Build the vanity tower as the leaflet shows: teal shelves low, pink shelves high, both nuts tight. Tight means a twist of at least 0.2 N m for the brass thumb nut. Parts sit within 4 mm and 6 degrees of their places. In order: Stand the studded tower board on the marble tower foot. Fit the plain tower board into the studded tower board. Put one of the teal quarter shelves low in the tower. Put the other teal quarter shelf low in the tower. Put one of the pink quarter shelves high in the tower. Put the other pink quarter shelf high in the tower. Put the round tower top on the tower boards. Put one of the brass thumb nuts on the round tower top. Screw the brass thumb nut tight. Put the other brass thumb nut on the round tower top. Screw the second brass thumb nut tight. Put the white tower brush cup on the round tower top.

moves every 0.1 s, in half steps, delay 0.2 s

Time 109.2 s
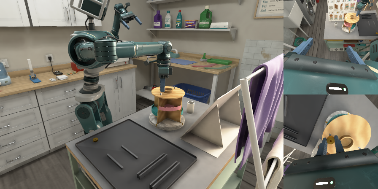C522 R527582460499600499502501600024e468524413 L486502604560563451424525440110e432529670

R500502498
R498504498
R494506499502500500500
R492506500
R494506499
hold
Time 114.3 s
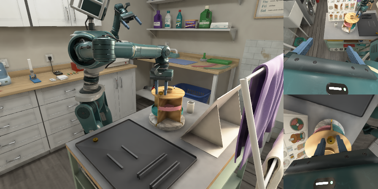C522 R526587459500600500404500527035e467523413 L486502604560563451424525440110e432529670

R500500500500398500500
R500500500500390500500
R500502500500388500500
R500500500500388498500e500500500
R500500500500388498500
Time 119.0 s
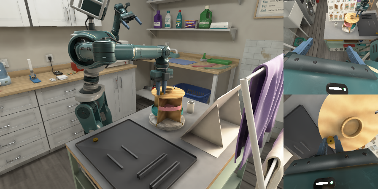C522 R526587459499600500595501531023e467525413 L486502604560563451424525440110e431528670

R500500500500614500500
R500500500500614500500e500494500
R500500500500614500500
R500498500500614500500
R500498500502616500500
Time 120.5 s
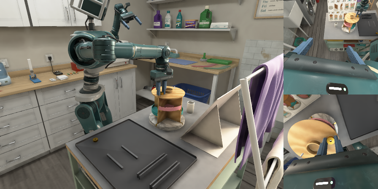C522 R526588459499600500405499468023e467523413 L486502604560563451424525440110e432529670

R500498500502596500500
R500498500500576500515
R500498500500544500512
hold
hold
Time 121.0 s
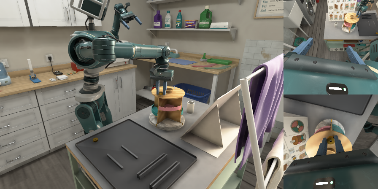C522 R526587459500600500409500542033e467523413 L486502604560563451424525440110e432529670

R498502500500496500500
R498502500500472500500
R500500500500442500500e500496500
R500500500500414500500
R500500500500396500500
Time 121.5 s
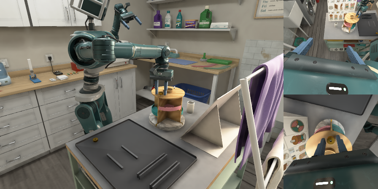C522 R526587459500600500403500523035e467523413 L486502604560563451424525440110e432529670

R500500500500388500500
R500500500500386498500e500502500
R500500500500384498500
R500500500500384498500
R500500500500386500500e500500500
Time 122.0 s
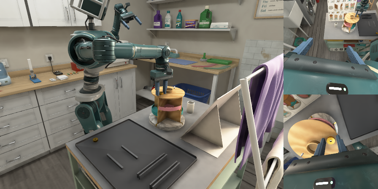C522 R526587459500600500427500431035e467524412 L486502604560563451424525440110e432529670

R500500500500386500500
R500500500500386500500
R500500500500386498500
R500500500500386498500e500500500
R500500500500384500500
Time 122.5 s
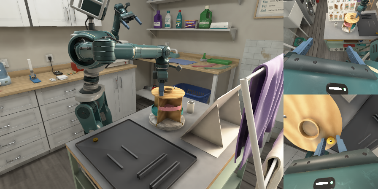C522 R526587459499600500522500403035e467525412 L486502604560563451424525440110e432529670

R500500500500386500500
R500500500500386500500
R500500500500386498500e498500498
R500500500500384498500
R500500500500384500500
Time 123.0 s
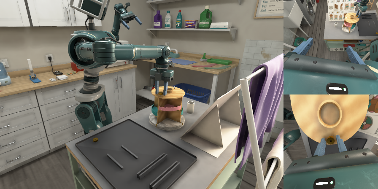C522 R526587459499600500595501470035e467525412 L486502604560563451424525440110e432529670

R500500500500386500500e498498498
R500500500500386500500
R500500500500386500500
R500500500500386500500
R500500500500386498500
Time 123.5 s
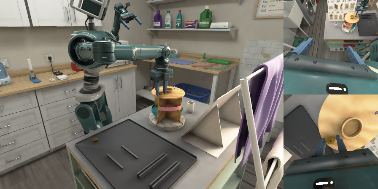C522 R526587459499600500574500567035e467525412 L486502604560563451424525440110e432529670

R500500500500386498500e498500498
R500500500500388500500
R500500500500402500500
R500500500500422500500
R500500500500456500500
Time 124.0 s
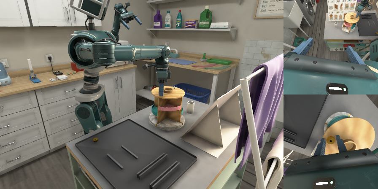C522 R526587459499600500484499599035e467526412 L486502604560563451424525440110e432529670

R500500500
hold
R500500500500500500465
hold
hold
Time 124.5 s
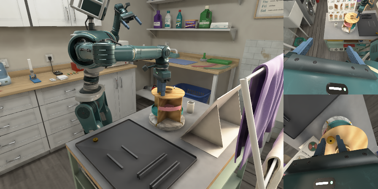C522 R526587459499600501465499594034e467527412 L486502604560563451424525440110e432529670

hold
hold
hold
R500500500500530500500e500490502
R500500500500560500500
R500500500500588500500
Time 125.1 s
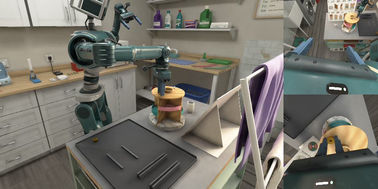C522 R526587459499600501467499594023e467526412 L486502604560563451424525440110e432529670

R500500500500604500500
R500500500500614500500
R500500500500614502500
R500500500500614502500e500494500
R500500500500614502500
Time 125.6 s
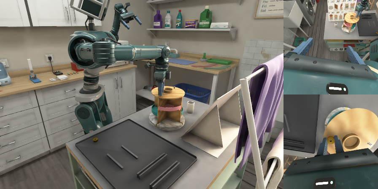C522 R526587459500600500551500586023e467526412 L486502604560563451424525440110e431528670

R500500500500614500500
R500500500500616500500
R500500500500616502500e500496500
R500500500500614502500
R500500500500614502500
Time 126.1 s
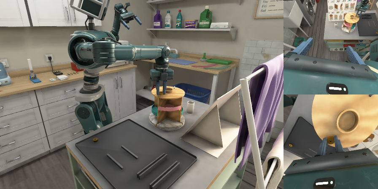C522 R526587459500600500600500499023e467525412 L486502604560563451424525440110e432529670

R500500500500614500500e500492502
R500500500500616500500
R500500502502616500500
R500500502502614500500
R500500500502614502500
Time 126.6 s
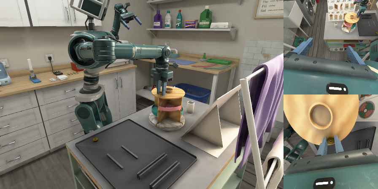C522 R526588459499600500550500413023e467524413 L486502604560563451424525440110e431529670

R500500500502614502500e500496500
R498500502500616502500
R498498502500614500500
R500498500502614500500
R500498500502616502500e498494500
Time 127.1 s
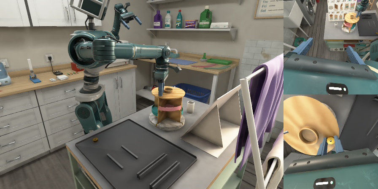C522 R526588459499600500451500413023e467524413 L486502604560563451424525439110e433529670

R500498500502616502500
R500498500500616500500
R500498500500612500500
R500498500500596500500
R500498500500576500514e500490502
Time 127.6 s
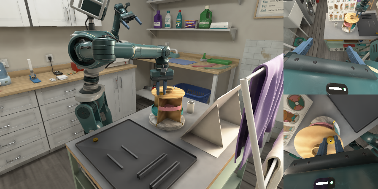C522 R526588459500600500400500499023e467523413 L486502604560563451424525440110e432529670

R500498500500544500512
R500498500500516500500
hold
R500502500500496500500
R500502500500472500500
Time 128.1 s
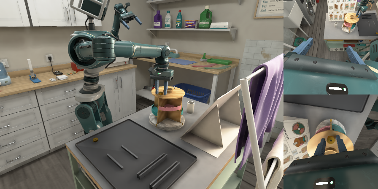C522 R526587459500600500410500543035e467522413 L486502604560563451424525440110e432529670

R500500500500442500500
R500500500500414500500
R500500500500396500500
R500500500500386500500
R500500500500384500500e500500500
